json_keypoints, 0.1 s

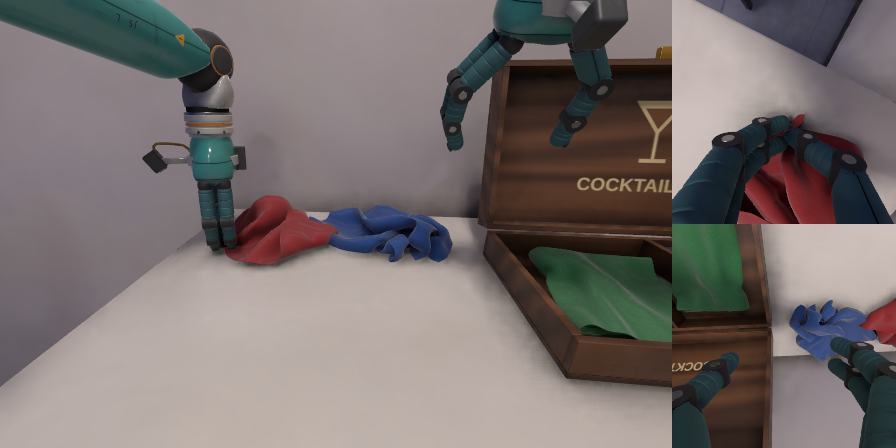R 559 -132 180, 43 0 -90, 0 100 1, 88, tips 0 -53 146, 12 52 147, -12 52 147. L 616 219 18, -4 1 -100, 93 36 -3, 0, tips 0 9 146, 12 -3 147, -12 -3 147. Base. Head 6 22. Camera 200 9 215, 92 9 -37, 10 -99 0
{"right": {"points": [507.6, -132.2, 288.6, 558.6, -185.8, 179.8, 558.7, -77.6, 180.3], "thumb": [0.0, -53.3, 146.0], "index": [11.5, 52.5, 146.5], "middle": [-11.5, 51.6, 146.8]}, "left": {"points": [620.2, 218.2, 137.9, 625.2, 222.9, 17.7, 606.5, 215.7, 18.3], "thumb": [0.0, 9.0, 146.3], "index": [11.5, -3.0, 147.3], "middle": [-11.5, -3.5, 147.0]}, "base": [0.0, 0.0, 0.000], "head": [0.101, 0.381]}

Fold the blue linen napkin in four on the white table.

{"right": {"points": [507.9, -132.1, 288.6, 558.9, -185.7, 179.7, 558.9, -77.4, 180.3], "thumb": [0.0, -53.6, 146.0], "index": [11.5, 52.8, 146.8], "middle": [-11.5, 52.4, 146.7]}, "left": {"points": [619.6, 218.0, 134.5, 624.1, 222.9, 14.3, 605.0, 215.5, 15.0], "thumb": [0.0, -17.4, 131.1], "index": [11.5, 18.3, 136.0], "middle": [-11.5, 15.8, 135.8]}, "base": [-0.1, 0.0, 0.000]}
